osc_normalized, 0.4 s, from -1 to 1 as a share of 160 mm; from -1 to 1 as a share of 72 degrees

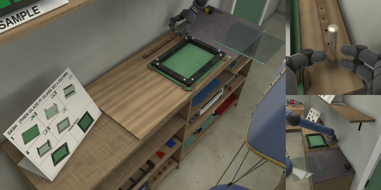R 847 -624 60, 38 59 -72, 90 -42 13, 24, tips 0 -24 159, 15 22 161, -15 23 161. Base. Camera 164 824 1124, 37 -58 -73, -84 -54 0

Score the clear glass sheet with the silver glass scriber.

[-0.013, -0.037, -0.036, -0.314, 0.142, -0.042, 0.68, 0.000, 0.000, 0.000, 0.000, 0.000, 0.000, 0.000, 0.000, 0.000, 0.000, 0.000, 0.000]
